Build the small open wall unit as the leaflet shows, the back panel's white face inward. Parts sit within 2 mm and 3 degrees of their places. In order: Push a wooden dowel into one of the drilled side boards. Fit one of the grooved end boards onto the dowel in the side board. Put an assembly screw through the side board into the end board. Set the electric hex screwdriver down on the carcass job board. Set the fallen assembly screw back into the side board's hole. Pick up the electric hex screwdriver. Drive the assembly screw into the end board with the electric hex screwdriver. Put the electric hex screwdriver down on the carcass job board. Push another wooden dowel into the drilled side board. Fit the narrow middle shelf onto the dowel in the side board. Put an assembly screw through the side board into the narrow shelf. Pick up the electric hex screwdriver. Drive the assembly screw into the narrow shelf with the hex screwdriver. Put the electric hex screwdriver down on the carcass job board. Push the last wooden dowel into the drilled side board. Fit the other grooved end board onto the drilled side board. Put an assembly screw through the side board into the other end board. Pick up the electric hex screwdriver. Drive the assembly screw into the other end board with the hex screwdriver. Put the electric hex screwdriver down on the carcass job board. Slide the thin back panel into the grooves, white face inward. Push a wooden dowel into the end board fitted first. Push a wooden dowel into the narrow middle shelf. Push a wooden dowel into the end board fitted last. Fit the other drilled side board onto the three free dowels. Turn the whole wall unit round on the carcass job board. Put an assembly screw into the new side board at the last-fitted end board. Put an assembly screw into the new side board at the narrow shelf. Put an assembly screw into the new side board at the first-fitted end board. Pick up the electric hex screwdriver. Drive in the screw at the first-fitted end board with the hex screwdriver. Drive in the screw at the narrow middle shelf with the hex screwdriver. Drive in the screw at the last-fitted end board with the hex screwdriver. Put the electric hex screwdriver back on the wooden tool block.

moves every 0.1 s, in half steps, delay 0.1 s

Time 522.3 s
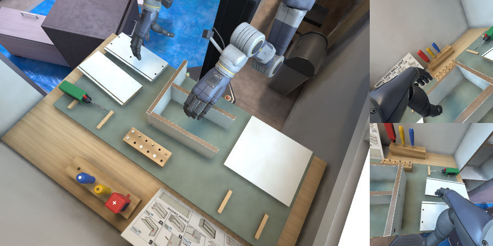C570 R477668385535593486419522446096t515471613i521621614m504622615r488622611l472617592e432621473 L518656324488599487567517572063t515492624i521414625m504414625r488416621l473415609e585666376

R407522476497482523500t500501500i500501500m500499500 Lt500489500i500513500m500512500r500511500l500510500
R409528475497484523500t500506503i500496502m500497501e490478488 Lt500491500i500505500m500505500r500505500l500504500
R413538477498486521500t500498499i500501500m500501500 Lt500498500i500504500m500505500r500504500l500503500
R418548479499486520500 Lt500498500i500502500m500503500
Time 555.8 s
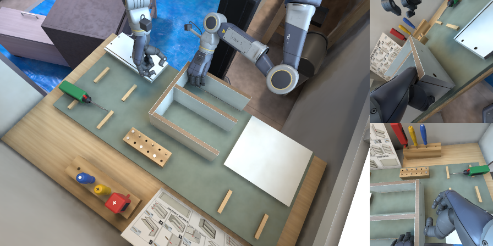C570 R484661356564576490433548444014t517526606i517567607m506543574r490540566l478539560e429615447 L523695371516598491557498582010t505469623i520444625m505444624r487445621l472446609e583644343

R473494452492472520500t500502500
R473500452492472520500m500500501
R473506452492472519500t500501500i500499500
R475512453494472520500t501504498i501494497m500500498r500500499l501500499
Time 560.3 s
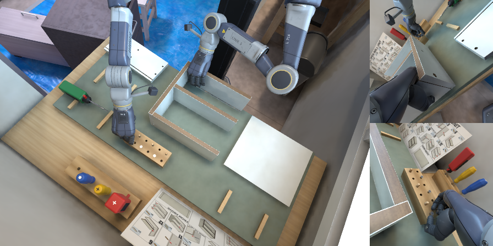C570 R462696310500600499503499400005t517533606i518562607m506544574r490540566l479539560e449624411 L523695371516598491557498582010t505469623i521444625m505444624r488445621l472446609e583644344

Rt500497500i500496500
Ri500496500
Ri500496500
Ri500496501
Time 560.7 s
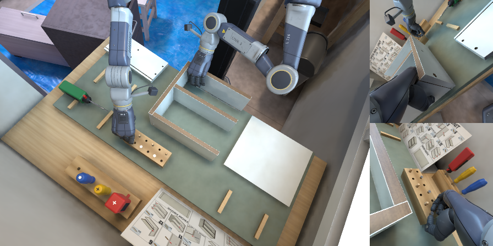C570 R462696310500600499503499400005t517532606i518558607m506544574r490540566l479539560e449624411 L523695371516598491557498582010t505469623i521444625m505444624r488445621l472446609e583644344

Ri500496501
Ri500496501
Ri500496501
Rt500501500i500500501
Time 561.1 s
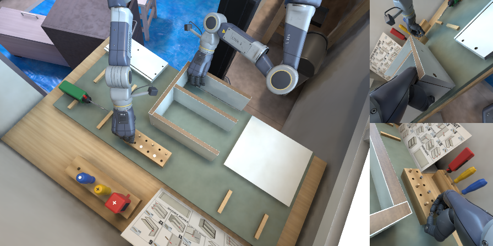C570 R462696310500600499503499400003t517531606i519554607m506543574r490540566l479539560e449624411 L523695371516598491557498582010t505469623i521444625m505444624r488445621l472446609e583644344

Rt500503499i500499499m500500499r500500499l500500499
Rt501505498i501497498m500500497r500500497l501500497
hold
Rm500500497r500500497l501501497
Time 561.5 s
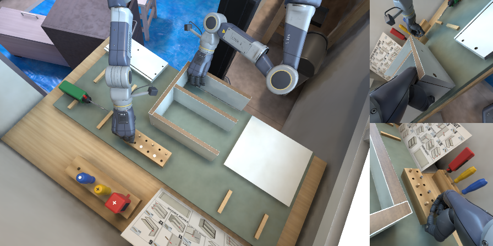C570 R461696310500600499503499400000t518534605i519554606m506544572r490540564l479539558e449624412 L523695371516598491557498582010t505469623i521444625m505444624r488445621l472446609e583644344

Rt500502500i500497500m500500497r500500497l501500497
Rm500500497r500500497l500500498 Lm500511495r500504499l501501500
Ri500496500m500500497r500500497l500500498
R496510503t500503499m500500497r500501497l500500498
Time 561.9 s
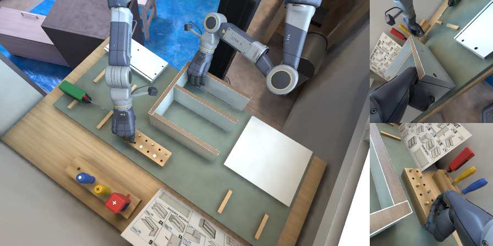C570 R462696310500600499503499400000t518535606i519553606m506544568r490540560l479539555e449624411 L523695371516598491557498582010t505469623i521444625m505444625r488444621l472445610e583644344

R495508502m500500497l500501498
R495504502
R495496502m500500497r500501498l500501499 Li498526487r501505498
R496488500t501502499m500501498l500501499
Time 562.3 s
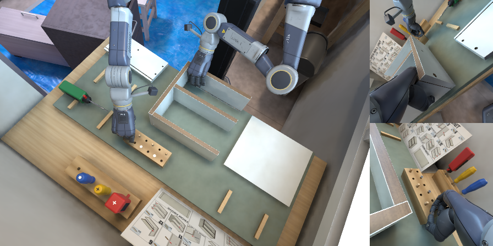C570 R462696310500600500504500400000t517535606i519553607m506544565r490541558l479540553e449624412 L523695371516598491557498582010t505469623i521444625m505444625r488444621l472445610e583644344

R496480498t500501499i500498499m500501500r499502499
R496476498m500500502r499501501l500500501
R496472500m500500503r500500503l501499502e497472489
R496474500m500500503e498472487
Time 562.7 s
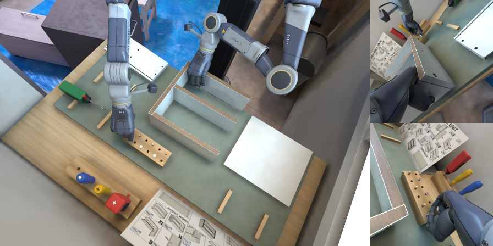C570 R462690310500600500503500400000t517535606i519553608m507544565r490542557l478541552e446620412 L523695371516598491557498582010t505469623i521444625m505444625r488445621l472445610e583644344

R496474498
R496476503502502496500
R494474508504508493500
R492474519507514486500
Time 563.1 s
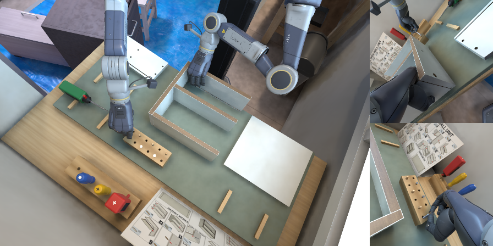C570 R461684311501600501502501400000t517535606i519553608m507544567r490542559l479540554e444617414 L523695371516598491557498582010t505469623i521444625m505444625r488445621l472445610e583644344

R493476526510520481500
R490476531512524477500
R491478534513524475500
R489478533513524475500e489480508
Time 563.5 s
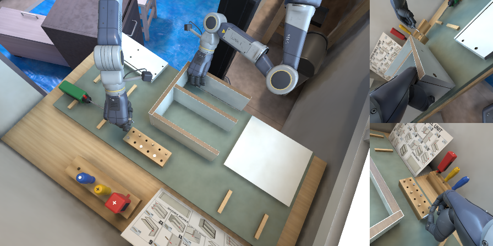C570 R461677317517598507486509401000t517535606i519553608m507544567r490542560l479540554e440615419 L523695371516598491557498582010t505469623i521444625m505444625r488445621l472445610e583644344

R491478534513526475500
R491478534515526476500
R491478534515524476500
R491478534513524475500
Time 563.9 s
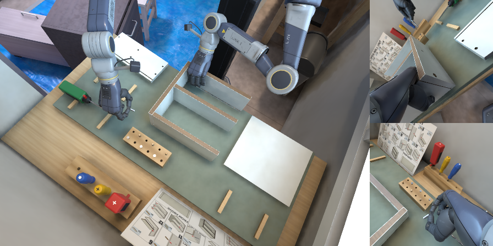C570 R461671326536593511470523407000t517535606i519553608m507544567r490542560l479540554e436613424 L523695371516598491557498582010t505469623i521444625m505444625r488445621l472445610e583644344

R492480537513524475500
R496486538513524475500
R505496541513526475500e490494519
R514506546513526475500e490500524
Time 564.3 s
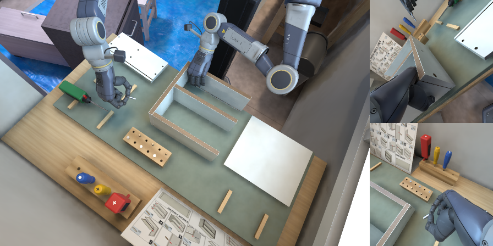C570 R461666334555583511459538417000t517535606i519553608m507544567r490542560l479540554e432613432 L523695371516598491557498582010t505469623i521444625m505444625r488445621l472445610e583644344

R521514550513524475500e492510528
R527520552514524473500e495516531
R529520552514524473500e497518535
R529522552513524475500e499518536
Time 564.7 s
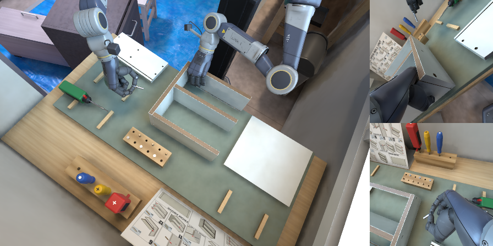C570 R467667344569572507453552429000t517535606i519553608m507544567r490542560l479540554e431616439 L523695371516598491557498582010t505469623i521444625m505444625r488445621l472445610e583644344

R528522553513526475500
R528520553513526475500
R528522553515524476500
R528522553515524476500e506520539
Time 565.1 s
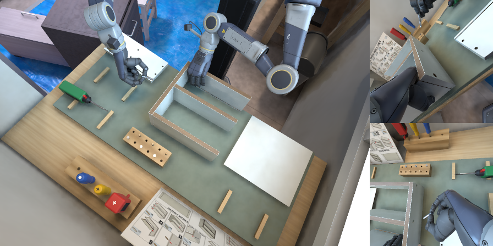C570 R474670356582557498451568445000t517535606i519553608m507544567r490542560l479540554e431622452 L523695371516598491557498582010t505469623i521444625m505444625r488445621l472445610e583644344

R530522554513524475500e509520543
R530520554513524475500e513522548
R528520553513524475500t501500500m500500501r500500501l500500501e518524548 Li498526486l499501500
R528522553513524475500e521524550
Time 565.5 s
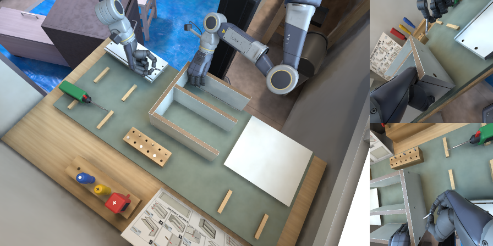C570 R482674368590542486456581462000t517535606i519553608m507544567r490542560l479540554e434628465 L523695371516598491557498582010t505469623i521444625m505444625r488445621l472445610e583644344

R530522554513524475500e523522551
R533522553512524477500e527518552
R531520553512524477500
R530522545513524475500
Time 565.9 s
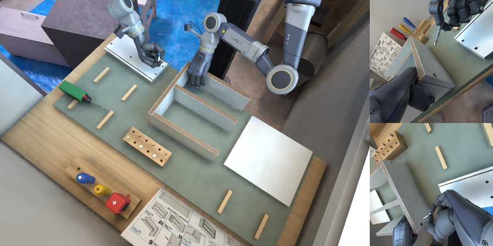C570 R491678381592526470467592480000t518534606i519553608m507544568r490542560l479540555e442634484 L523695371516598491557498582010t505469623i521444625m505444625r488445621l471445610e583644343

R532524530513524475500t499501499i501496498
R531526514515524476500i501497498m500500499r500500499
R528528499514522478500
R521526491509518482500i500498499 Lt514454474l501500500
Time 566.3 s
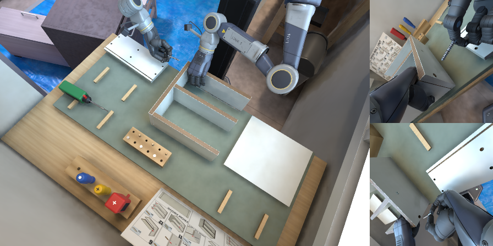C570 R499682387588513454483598494000t517535606i520552607m507544567r490542560l479540555e450639490 L523695371516598491557498582010t505469623i521444625m505444625r488445621l471445610e583644343

R515520490507512488500m500500501
R505514494504506493500
R499508497504502497500 L496512500r500504499l500502499
hold
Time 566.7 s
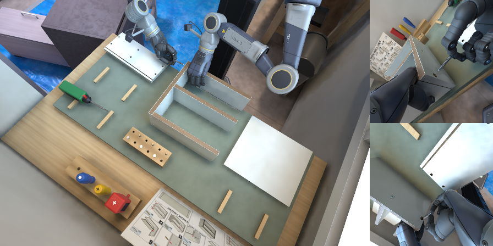C570 R502684385585508447491600500000t517535606i519552607m507544568r490541560l479540555e451642490 L523695371516598491557498582010t505469623i521444625m505444625r488445621l472445610e583644343

R494504499500500500500
hold
hold
R500506500500504500500 Li498527486r501505498
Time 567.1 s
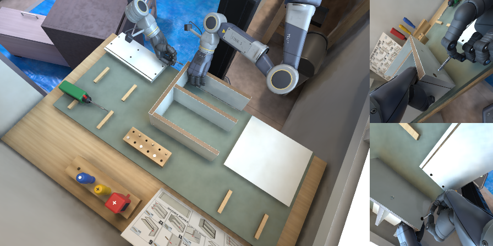C570 R502684385584508447491600500000t517535606i519552607m507544568r490541560l479540555e452642490 L523695371516598491557498582010t505469623i521444625m505444625r488445621l472445609e583644343

R504506497498508499500
R507506495499510497500
R510506494499510497500
R510506494
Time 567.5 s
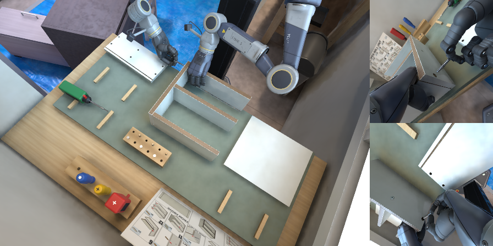C570 R504685384581507442492600500000t517535606i519552607m507544568r490541560l479540555e454643491 L523695371516598491557498582010t505469623i521444625m505444625r488445621l472445609e583644343

R508504493500502500500
R508504493
R506506492
R506504492
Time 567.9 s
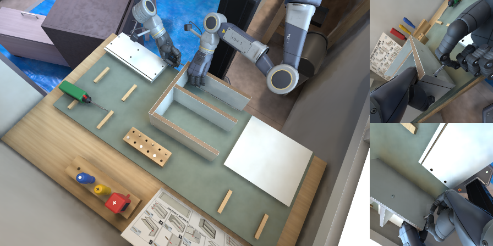C570 R507685382580506440492600499000t517535606i519552607m507544568r490541560l479540555e454644490 L523695371516598491557498582010t505469623i521444625m505444625r488445621l472445609e583644343

R504504493
R503504495
hold
R498504499
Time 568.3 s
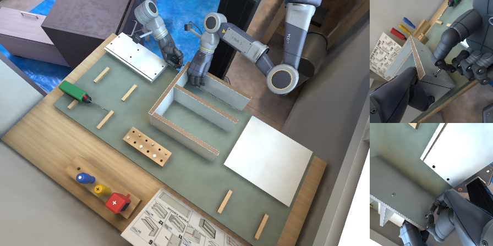C570 R509685381580506440492600499000t517535606i519552607m507544568r490541560l479540555e454645489 L523695371516598491557498582010t505469623i521444625m505444625r488445621l472445609e583644343

hold
hold
hold
Ri500499499
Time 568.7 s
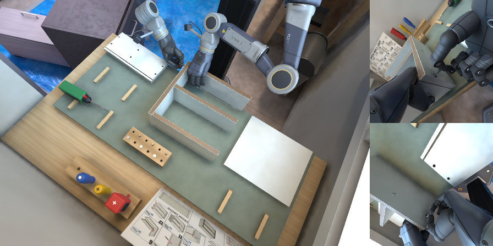C570 R509685381580506440492600499000t517535606i519552607m507544568r490541560l479540555e454645489 L523695371516598491557498582010t505469623i521444625m505444625r488445621l472445609e583644343

Rt500500499i500499500
Rt500498500i500501500
Rt500497500i500503500
Rt500496500i500504500
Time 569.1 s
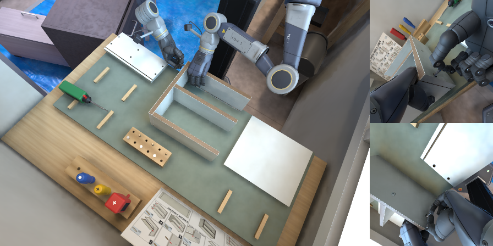C570 R509685381580506440492600499001t517533606i519553608m507544568r490541560l479540555e454645489 L523695371516598491557498582010t505469623i521444625m505444625r488445621l472445609e583644343

Rt500493502i499511500m500500501r500500502l500500501
Rt500497500m500499504l500500502
Ri499506500m500499505l500500503
Rr500500502l500500502
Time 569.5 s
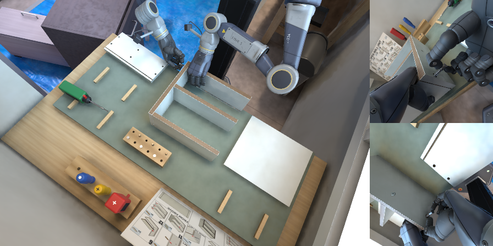C570 R509685381580506440492600499011t517528606i518564608m507543571r490541561l478540556e454645489 L523695371516598491557498582010t505469623i521444625m505444625r488445621l472445609e583644343

Rt500501500l500500502
Rm500500501r499500502
Rr499500502
hold
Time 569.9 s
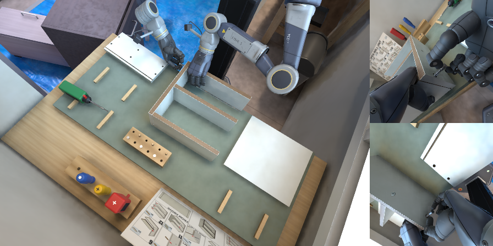C570 R509685381580506440492600499010t517529606i518564608m507543574r490541564l478540558e454645489 L523695371516598491557498582010t505469623i521444625m505444625r488445621l472445609e583644343

Rl501499501
Rr500499501
hold
hold
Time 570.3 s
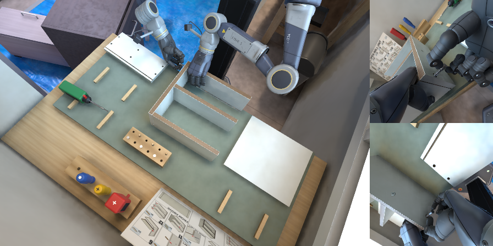C570 R509685381580506440492600499010t517529606i518564608m507543574r490541565l479539559e454645489 L523695371516598491557498582010t505469623i521444625m505444625r488445621l472445609e583644343

R490506502r500500501
R485504508
R477502513 Lt513453473i499527485m500510495l502501500
R472498519
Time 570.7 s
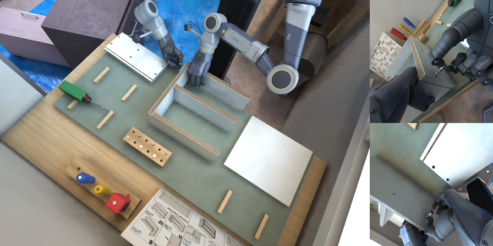C570 R507685382580506440492600499010t517529606i518564608m507543574r490540566l479539560e454643491 L523695371516598491557498582010t505469623i521444625m505444625r488445621l472445609e583644343

R461486527
R454476532
R451468533 Li500526486l500502499
R455464530
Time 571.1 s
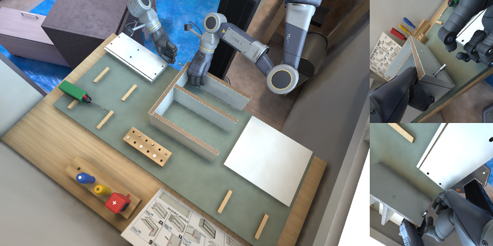C570 R499680388580507440491600500010t517529606i518564608m507543574r490541566l479539560e454637498 L523695371516598492557498582010t505469623i520444625m505444624r488445621l473445610e583644343

R463472523
R475484514
R486496506
R493502501
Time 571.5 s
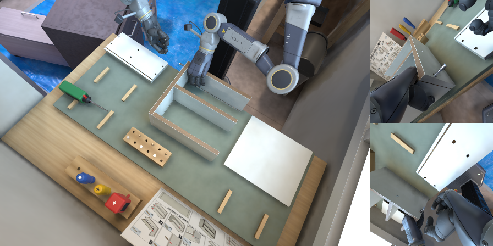C570 R493674393580507440491600500010t517529606i518564608m507543574r490541566l479539560e454634502 L523695371515598492557498582010t505469623i520444625m505444624r488445621l472446609e583644343

hold
hold
Ll500501500
Ri500501501
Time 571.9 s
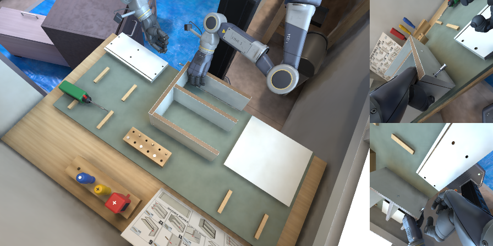C570 R493673393580506440492600499010t517529606i518564608m507543574r490541566l479539560e454633502 L523695371515598492557498582010t505469623i520444625m505444624r488445621l472446609e583644343

Rt501497505i499505507m499500506r500499501
Rt501485515i499518516m499503523r500497514l501498506
Rt499471517i501532515m498526543r498515543l500502528
Rt499468511i503530508m498558542r496548552l496527546
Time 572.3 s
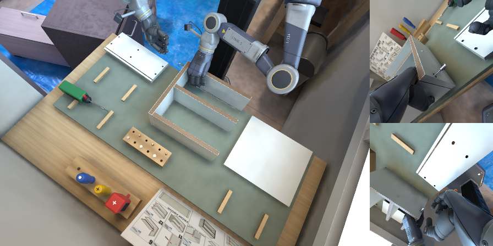C570 R493673393580506440492600499027t518519618i516578621m506544591r490537576l479537564e454633502 L523695371516598492557498582010t505469623i520444625m505444624r488445621l472445610e583644343

Rt499476502i504517501m499558524r498561536l493556537
Rt498487499i503508499m500531506r500549511l493560512
Rt498494499m500513500r501524499
Rr500510499l499515494
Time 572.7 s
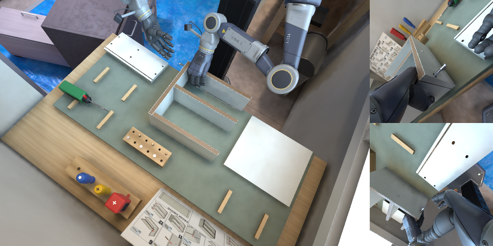C570 R493673393580506440492600499096t516490624i520603625m504602625r487597623l473589608e454633502 L523695371516598492557498582010t505469623i520444625m505444624r488445621l472445610e583644343

Rl500505497
Ri500501500r500502500l500502499
R494504499t500508501i500493501m500496499r500496500l500498501 Ll499500500
R487504495500496504500t500516501i500485501m500488499r500488500l501492505
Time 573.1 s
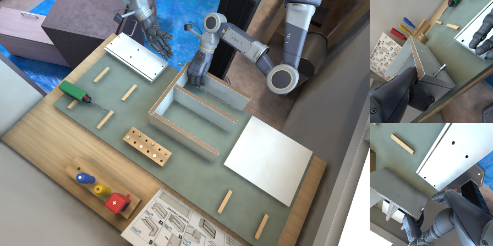C570 R493673393580506440492600499096t515488623i521606624m504606626r487607622l472604602e454633502 L523695371516598492557498582010t505469623i520444625m505444624r488445621l472445610e583644343

R476504490497492510500t500515501i500489500m500488500
R459500483493488517500t500512500i500494498m500487500r500489500
R445498476492484523500t500506500i500493499m500489500r500489500l500494503e459486462
R438500472490482527500t500504500i500495500m500495500r500496500l500491503e454482458
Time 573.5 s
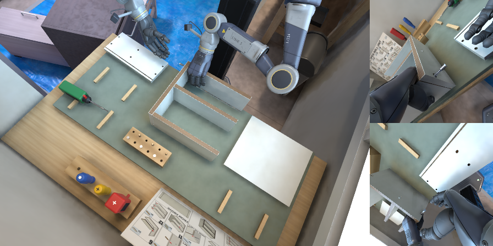C570 R487673390583513446482598495070t515506624i521591625m504590625r487592622l473596607e449632497 L523695371515598491557498582010t505469623i520444625m505444624r488445621l471445610e583644343

R436500471490480527500t500502500i500499500m500500501r500495500
R434498470491480529500t500507500i500498500m500500501
R434498470491480529500t500501500m500497500r500498500
R434498470490480528500t500503500i500496500m500498499r500499500
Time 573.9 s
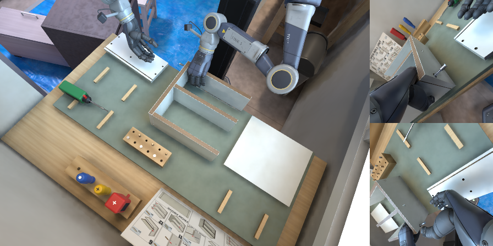C570 R474672384586528458463591483060t515512624i521586625m504587626r487586622l473587609e441628488 L523695371516598492557498582010t505469623i520444625m505444624r488445621l471445610e583644343

R434498470490480528500t500497500i500499500m500498499
R436498471490480528500m500499500e469472461
R436498471490480528500 Ll501501500
R436498471491482529500
